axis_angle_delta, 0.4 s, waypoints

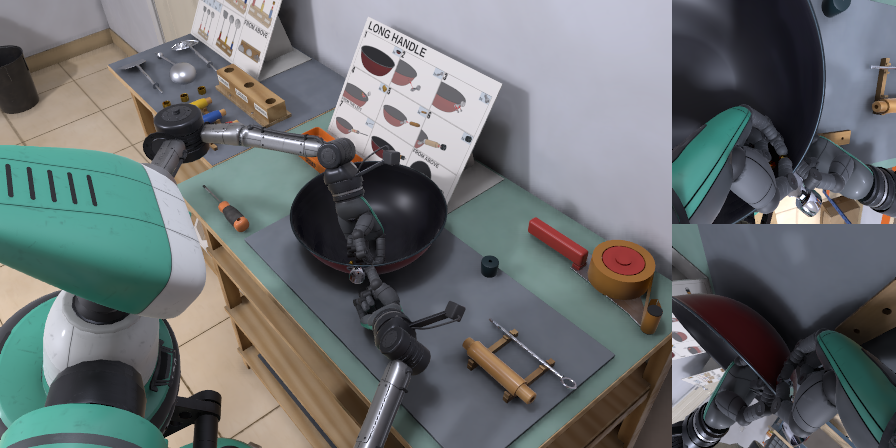R 485 219 84, -31 91 28, 14 33 -93, 0, tips 18 36 106, 19 55 108, 6 45 64, -10 43 57, -21 41 52. L 487 219 83, -12 -92 -38, -43 -29 85, 0, tips 18 -36 106, 19 -55 107, 7 -44 65, -10 -41 58, -22 -40 53. Base. Camera 424 -585 952, 1 73 -68, 99 -9 -8

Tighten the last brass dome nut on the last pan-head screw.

right position: 0.0 0.0 0.0; gripper: 0.0; thumb: 0.2 0.8 -0.4; index: 0.1 -0.8 -0.4; middle: 0.0 0.0 0.0; ring: 0.0 0.0 0.0; little: 0.0 0.1 -0.1
left position: 0.2 0.0 0.0; rotation: -0.11 -0.92 -0.38 42.0; thumb: 0.0 -0.7 -0.3; index: 0.1 0.6 -0.3; middle: 0.0 0.0 -0.1; ring: 0.0 -0.1 -0.2; little: 0.0 -0.1 -0.1
base: 0.0 0.0 0.0
